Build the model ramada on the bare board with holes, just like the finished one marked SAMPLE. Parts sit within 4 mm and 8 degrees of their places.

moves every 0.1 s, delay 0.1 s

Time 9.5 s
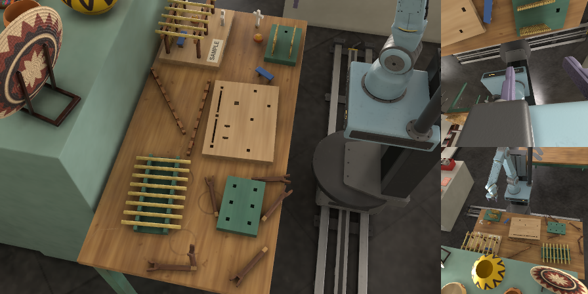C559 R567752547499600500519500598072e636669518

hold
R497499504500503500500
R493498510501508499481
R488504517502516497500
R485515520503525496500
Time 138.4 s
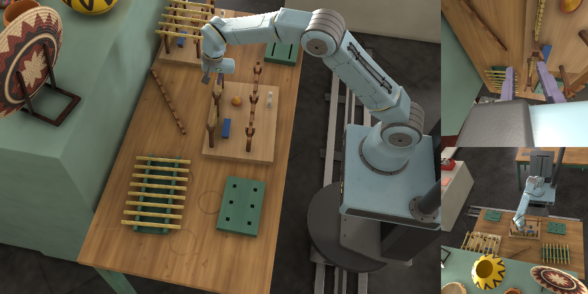C559 R488778484481598491597520510034e568700458

R473503503506467508500
R473505503506466508500
R473507504507467508500
R473509503507467508500
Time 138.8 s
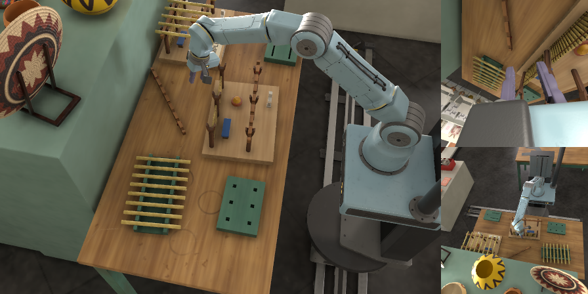C559 R476779486475596488577527558034e563710465

R474512503508467509500
R475515503508467509500
R478517503509468509500
R481520502509468509500
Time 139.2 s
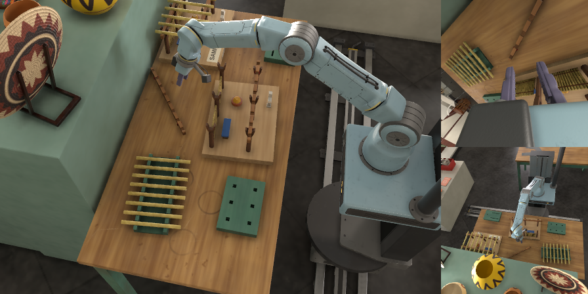C559 R465784487470594485535525590034e557722470

R484522501510467509500
R487524501510468510500
R490525501510471509500
R493528501509474508500
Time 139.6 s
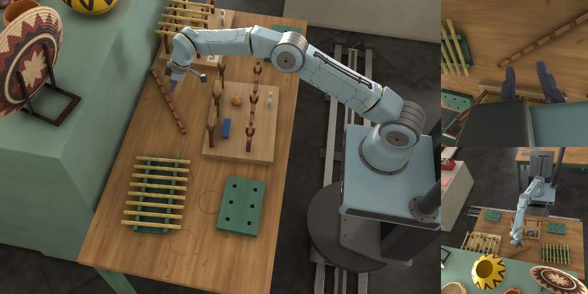C559 R458794488465592483485512598034e553734474

R496534500506483506500
R499539500503492503500
R499533500501497501500
R500525499
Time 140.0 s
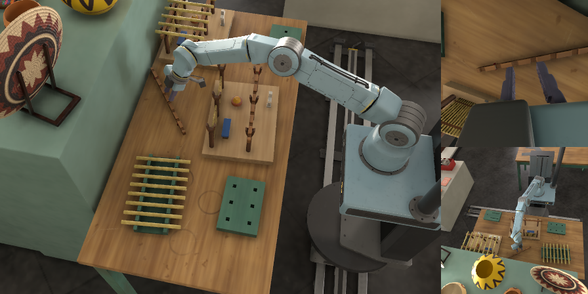C559 R456808488461591482458500591034e552742477

R501513500
hold
hold
hold
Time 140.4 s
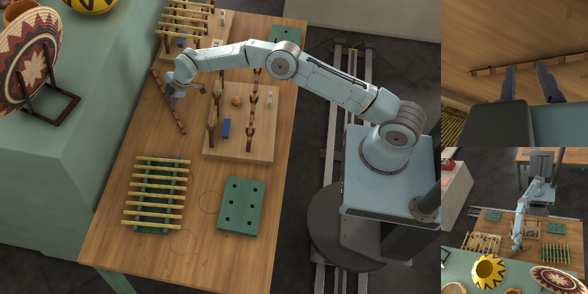C559 R456815488461590482457500590034e551746478

R499510500
R499519500500501501500
R500520500
R500513501
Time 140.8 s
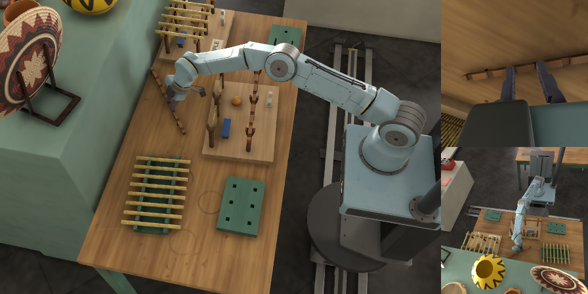C559 R455820488461590482458500591034e550748478

R500507500
hold
R500500500
R500500501500500500466
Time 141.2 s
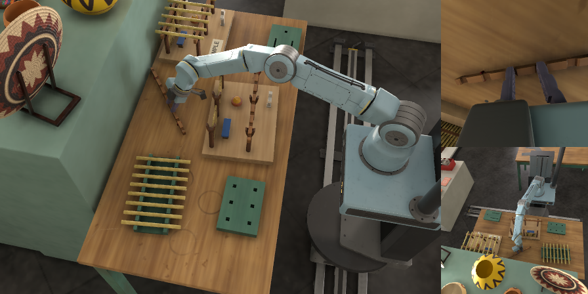C559 R456823488460590482458500591034e550750478

R500500500
hold
hold
hold
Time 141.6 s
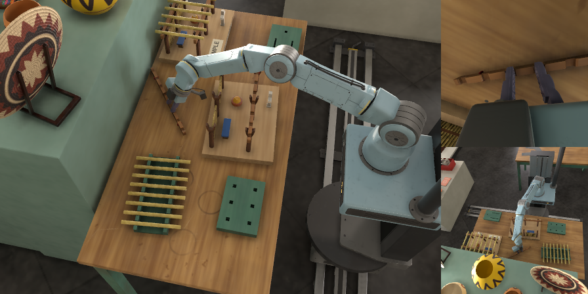C559 R455823488461590482458500591031e550750478

hold
R500488500
R500474500
R500460500500501500500
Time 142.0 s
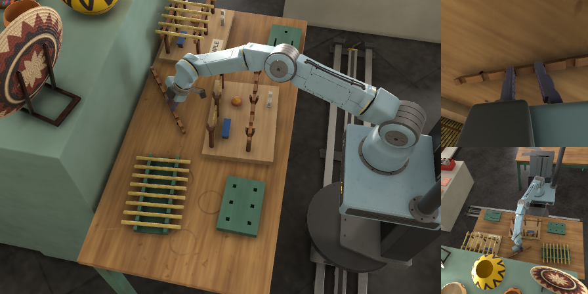C559 R455819488460590482458500591031e550749478

R501453500500502499500
R503448499500506499500
R505448498500510499500
R510449495501512499500
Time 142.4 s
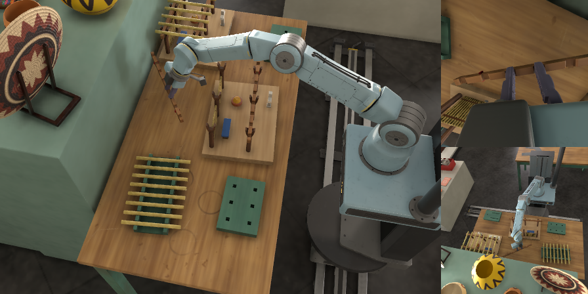C559 R456799488460590485464500593031e553737476

R516452492501512499500
R524457487500512499500e525448488
R530466483500512499500e529448486
R536477479500512500500
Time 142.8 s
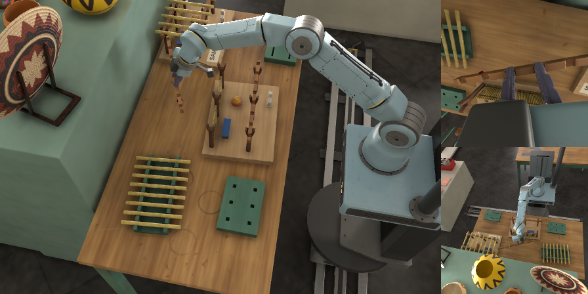C559 R465779483459591492482500598031e561716471

R540488475500512500500
R542496474500512500500
R543501475500512500500
R539505477500510500500
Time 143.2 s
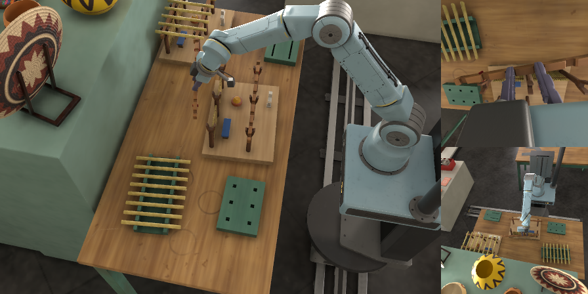C559 R482775473458591500501500600031e575695461

R531509482500508500500
R520513488500506500500
R511513493
R504509497500501500500
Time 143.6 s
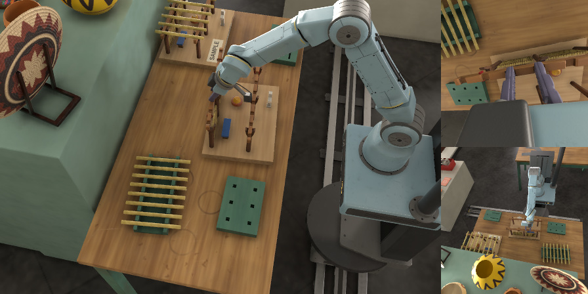C559 R494779466458590505513501599031e582686453

R501504499
hold
hold
R500504500501500500500
R500507500
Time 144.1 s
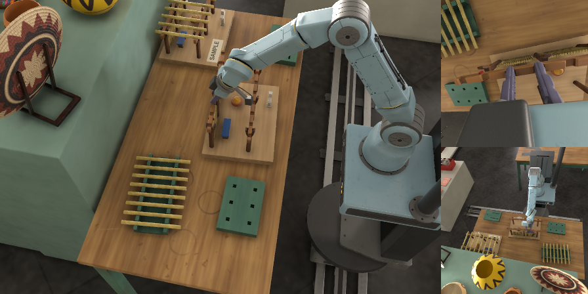C559 R495780465457590505513501599031e582687452

R500509500
R500508500
R500508500
R501507500500500499500
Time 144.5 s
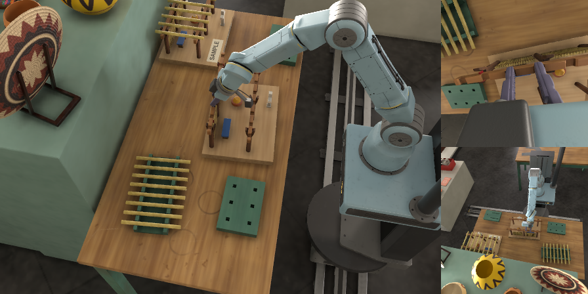C559 R495784465457590506513500599031e580688452

R501507500
R500507500
R500507500
R500507500
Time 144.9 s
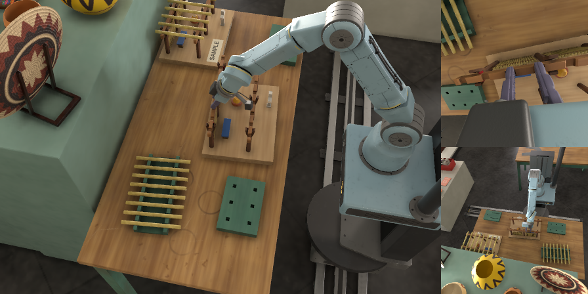C559 R495787465458591506513500599031e578689452

hold
hold
hold
R500501500500500500510
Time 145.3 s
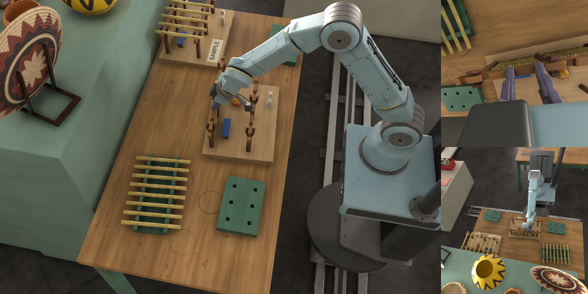C559 R495789465458591506513500599031e577690452

R500501500500500500503
hold
hold
hold
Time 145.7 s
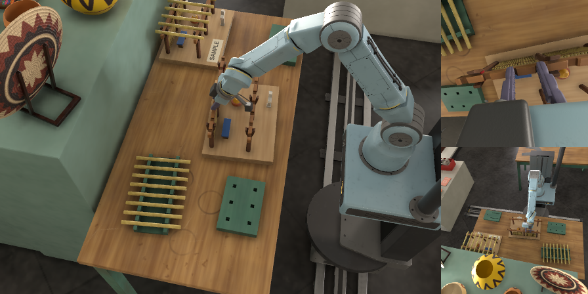C559 R495789465458591506513500599034e577690452

hold
hold
hold
R499499499
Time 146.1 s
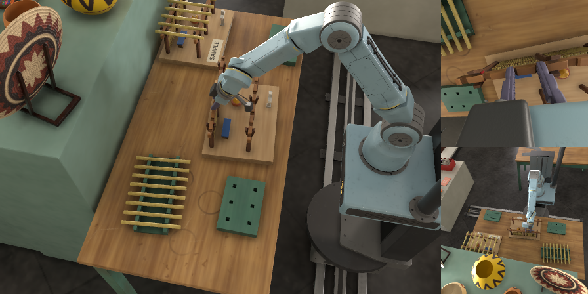C559 R495789465458591506513500599034e577690452

R499493499
R500486500
R501482500
R500482500
